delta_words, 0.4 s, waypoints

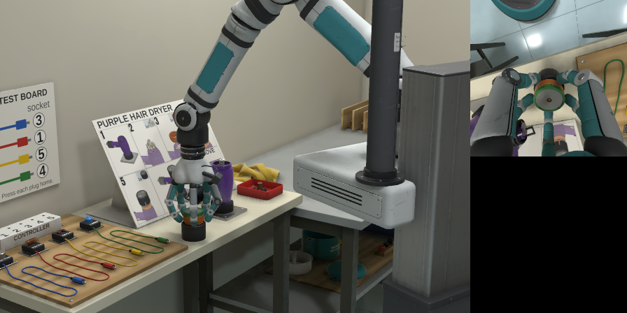R -104 647 1799, 0 100 0, -96 0 27, 56, tips 0 -36 147, 33 -11 147, 21 29 147, -21 29 147, -32 -11 147. Camera 706, 0 27 96, 100 0 0

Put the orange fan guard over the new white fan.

R up 7 close 25t500515495i482505494m489485494r511485494l518506493
